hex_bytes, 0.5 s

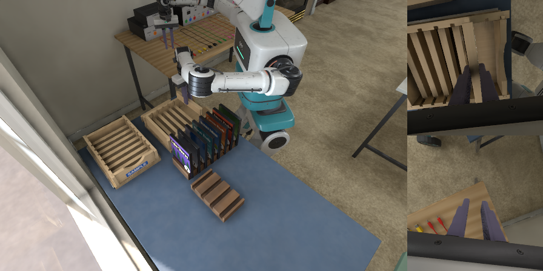R -208 708 1289, 0 100 0, -99 0 -16, 25. L -87 800 910, 3 100 -3, 75 0 67, 17. Base. Camera 1693, -1 77 64, 100 1 0

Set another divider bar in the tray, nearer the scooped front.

800800800800800800CDD7F1810872800800800FFD800800800
